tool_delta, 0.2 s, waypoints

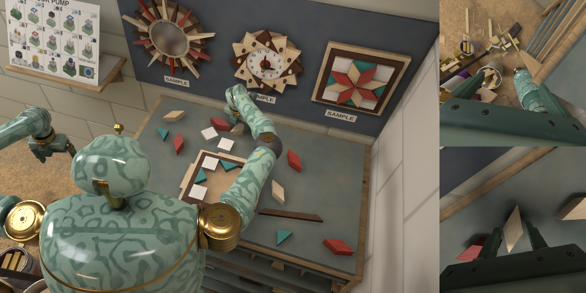R 96 1077 952, 11 98 16, 82 0 -58, 50. L -562 981 701, 0 100 1, 100 0 -2, 110. Base. Camera 1136, 1 79 61, 100 -1 0

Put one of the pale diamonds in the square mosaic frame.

R500500500500500500466 L500500500 B500500500
